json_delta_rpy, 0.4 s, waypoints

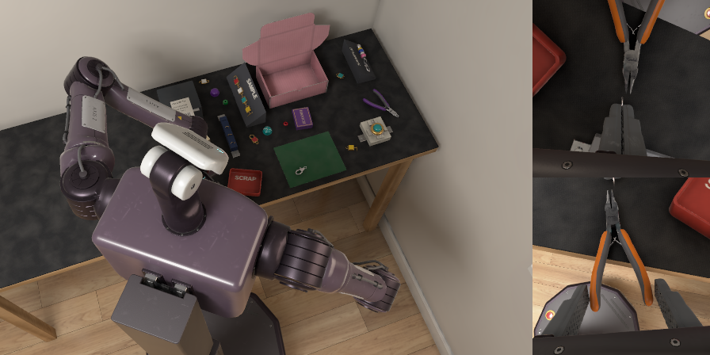R 270 25 7, 29 41 -87, 82 -58 0, 70. L 353 140 21, 0 0 -100, -82 58 0, 0. Base. Camera -263 -248 1521, 43 13 -90, 33 -95 2

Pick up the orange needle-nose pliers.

{"right": {"position": {"x": 0.2, "y": 0.0, "z": 0.0}, "rotation": {"roll": -0.2, "pitch": 0.2, "yaw": 0.0}}, "left": {"position": {"x": -4.8, "y": 4.6, "z": -0.9}, "rotation": {"roll": 0.0, "pitch": 0.1, "yaw": 1.0}}}
